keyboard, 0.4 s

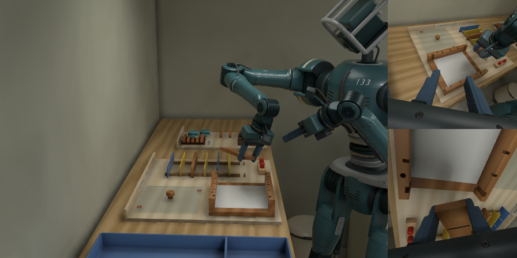R 180 565 1630, -31 92 23, -90 -20 -39, 44. L 278 401 1348, -61 55 57, 67 -3 74, 42. Base. Camera 702, 0 27 96, 100 2 0

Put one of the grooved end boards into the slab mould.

R> d11 r2 s42 k3 q15 j6 x10 L> a47 f29 w12 i3 q4 l14
